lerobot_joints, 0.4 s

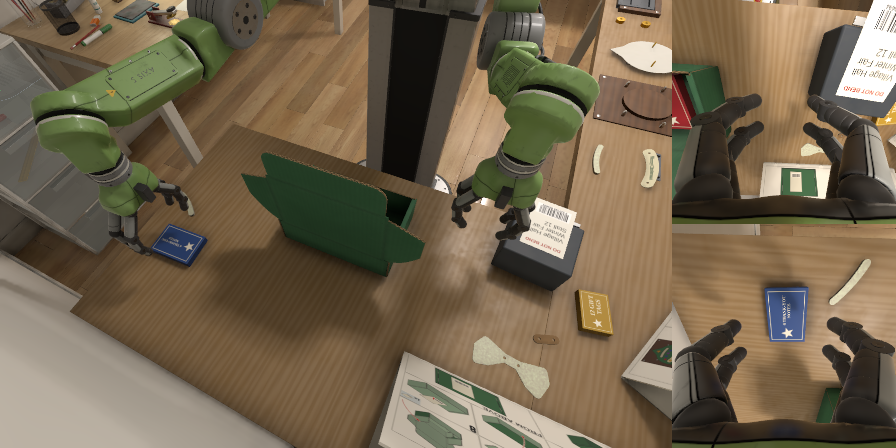R joints 12 34 31 30 142 115 -50, 650 -315 897, 4 0 -100, -100 0 -4, 95, tips 18 -55 147, 18 56 146, -18 56 147, -18 -56 146. L joints 11 -24 65 75 114 155 12, 436 265 923, 0 0 -100, 1 100 0, 50, tips 18 33 147, 18 -33 147, -18 -33 147, -18 32 146. Torso joints 745. Base. Camera 830 180 1463, -46 -25 -85, -39 92 -6
{"right_j1.pos": 11.8, "right_j2.pos": 34.5, "right_j3.pos": 31.0, "right_j4.pos": 30.3, "right_j5.pos": 142.4, "right_j6.pos": 114.6, "right_j7.pos": -49.8, "right_grip.pos": 76, "right_thumb_x.pos": 18.3, "right_thumb_y.pos": -55.5, "right_thumb_z.pos": 146.9, "right_index_x.pos": 18.4, "right_index_y.pos": 55.8, "right_index_z.pos": 146.3, "right_middle_x.pos": -18.4, "right_middle_y.pos": 56.0, "right_middle_z.pos": 147.1, "right_ring_x.pos": -18.4, "right_ring_y.pos": -55.8, "right_ring_z.pos": 146.4, "left_j1.pos": 10.9, "left_j2.pos": -24.4, "left_j3.pos": 65.4, "left_j4.pos": 74.8, "left_j5.pos": 113.7, "left_j6.pos": 155.2, "left_j7.pos": 12.4, "left_grip.pos": 40, "left_thumb_x.pos": 18.3, "left_thumb_y.pos": 33.1, "left_thumb_z.pos": 146.6, "left_index_x.pos": 18.4, "left_index_y.pos": -32.7, "left_index_z.pos": 146.5, "left_middle_x.pos": -18.4, "left_middle_y.pos": -32.7, "left_middle_z.pos": 146.8, "left_ring_x.pos": -18.4, "left_ring_y.pos": 32.4, "left_ring_z.pos": 146.4, "t1.pos": 745.2, "forward.pos": 0.0, "left.pos": 0.0, "turn_left.pos": 0.0}

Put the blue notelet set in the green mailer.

{"right_j1.pos": 11.7, "right_j2.pos": 35.5, "right_j3.pos": 28.8, "right_j4.pos": 29.9, "right_j5.pos": 143.5, "right_j6.pos": 112.6, "right_j7.pos": -48.7, "right_grip.pos": 70, "right_thumb_x.pos": 18.3, "right_thumb_y.pos": -49.5, "right_thumb_z.pos": 145.9, "right_index_x.pos": 18.4, "right_index_y.pos": 49.8, "right_index_z.pos": 146.3, "right_middle_x.pos": -18.4, "right_middle_y.pos": 52.5, "right_middle_z.pos": 146.1, "right_ring_x.pos": -18.4, "right_ring_y.pos": -49.8, "right_ring_z.pos": 146.4, "left_j1.pos": 10.9, "left_j2.pos": -24.3, "left_j3.pos": 65.4, "left_j4.pos": 74.7, "left_j5.pos": 113.7, "left_j6.pos": 155.2, "left_j7.pos": 12.4, "left_grip.pos": 39, "left_thumb_x.pos": 18.3, "left_thumb_y.pos": 32.5, "left_thumb_z.pos": 146.8, "left_index_x.pos": 18.4, "left_index_y.pos": -33.4, "left_index_z.pos": 146.4, "left_middle_x.pos": -18.4, "left_middle_y.pos": -32.7, "left_middle_z.pos": 146.9, "left_ring_x.pos": -18.4, "left_ring_y.pos": 32.2, "left_ring_z.pos": 146.6, "t1.pos": 745.2, "forward.pos": -0.1, "left.pos": 0.0, "turn_left.pos": 0.0}
